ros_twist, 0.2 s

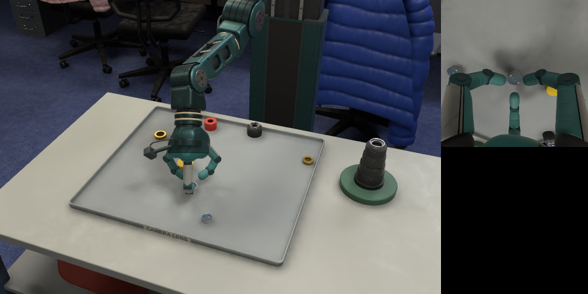R 608 -50 24, 0 0 -100, -95 -30 0, 33, tips 0 -25 137, 21 12 137, -22 13 137. Base. Camera 1368 308 755, -75 -28 -60, -34 94 -1

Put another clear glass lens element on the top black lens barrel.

twist: {linear: {x: 0.003, y: 0.002, z: -0.086}, angular: {x: 0.00, y: 0.00, z: 0.00}}
gripper: {position: 0.034}
thumb: {thumb_x: 0.000, thumb_y: 0.000, thumb_z: 0.000}
index: {index_x: 0.000, index_y: 0.000, index_z: 0.000}
middle: {middle_x: 0.000, middle_y: 0.000, middle_z: 0.000}
cmd_vel: {linear: {x: 0.000, y: 0.000}, angular: {z: 0.00}}
